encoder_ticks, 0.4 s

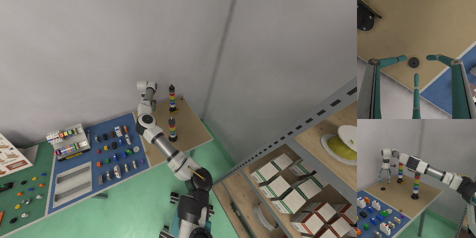R joints 115 22 101 56 67 86 52, 581 -693 97, -1 2 -100, 61 79 1, 64, tips 0 -39 200, 33 19 199, -33 20 199. Torso joints 234. Base. Head -74 53. Camera 131 -81 948, 17 -57 -80, -96 -28 0
3358,2297,3196,2685,2816,3026,2643,64,0,-39,200,33,19,199,-33,20,199,234,0,0,2048,1209,2650

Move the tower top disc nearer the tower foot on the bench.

3274,2355,3230,2551,2861,2992,2700,64,0,-38,200,34,19,199,-34,20,199,234,0,0,2048,1209,2650
